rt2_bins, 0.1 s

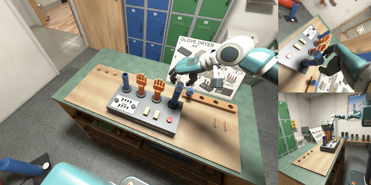R 532 9 262, 20 -2 -98, 2 100 -1, 41, tips 15 18 124, 24 75 125, 6 75 125, -10 41 60, -22 41 54. Base. Camera 124 27 660, 56 25 -79, 40 -92 0

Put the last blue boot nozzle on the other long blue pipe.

0 134 125 129 128 128 128 143 128 128 128 128 128 128 128 128 128 128 129 128 128 128 128 128 128 128
